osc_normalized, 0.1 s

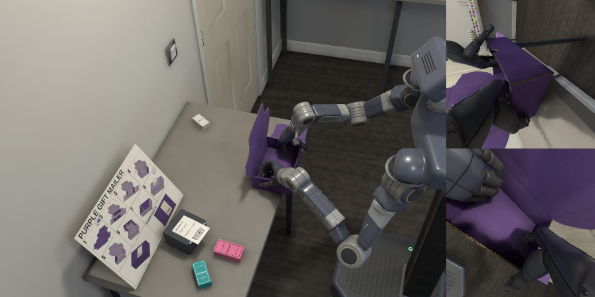R 487 -88 905, -35 -16 -92, 94 0 -35, 92, tips 15 -9 124, 20 94 127, 5 102 125, -14 105 121, -29 102 104. L 562 103 910, 76 14 -63, -3 98 17, 35, tips 16 -24 124, 21 -80 125, 4 -69 125, -12 -69 122, -27 -72 109. Base. Camera 172 1191 2377, 30 -60 -74, -93 -35 -9

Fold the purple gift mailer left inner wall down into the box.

[0.000, 0.000, 0.000, 0.000, 0.000, 0.000, -1.00, 0.000, 0.000, 0.000, 0.000, 0.011, -0.006, -0.008, 0.000, 0.005, 0.000, 0.000, 0.000, 0.000, 0.000, 0.000, 0.001, 0.006, 0.006, -0.039, -0.001, 0.001, 0.65, -0.001, -0.011, -0.001, 0.000, 0.008, 0.001, 0.000, 0.011, -0.001, 0.000, 0.007, -0.006, -0.001, 0.006, 0.000, 0.000, 0.000, 0.000]
